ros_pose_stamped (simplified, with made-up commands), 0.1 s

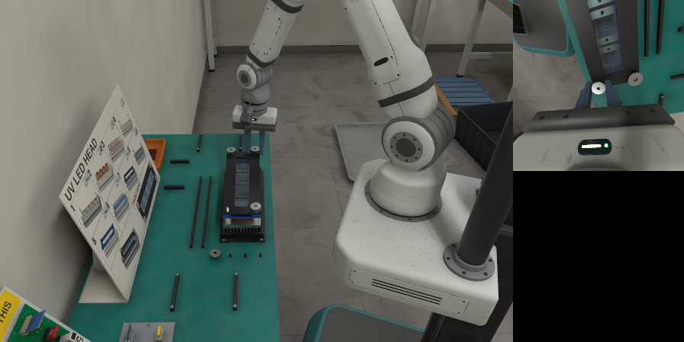R 457 -124 898, 0 1 -100, 98 21 0, 24. Base. Camera 86 811 1600, 29 -74 -61, -93 -36 -1
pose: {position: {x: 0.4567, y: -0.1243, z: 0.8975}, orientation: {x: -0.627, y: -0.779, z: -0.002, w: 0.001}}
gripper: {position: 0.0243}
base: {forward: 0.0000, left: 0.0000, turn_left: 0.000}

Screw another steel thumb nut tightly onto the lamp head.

pose: {position: {x: 0.4564, y: -0.1252, z: 0.8974}, orientation: {x: -0.809, y: -0.587, z: 0.002, w: -0.001}}
gripper: {position: 0.0000}
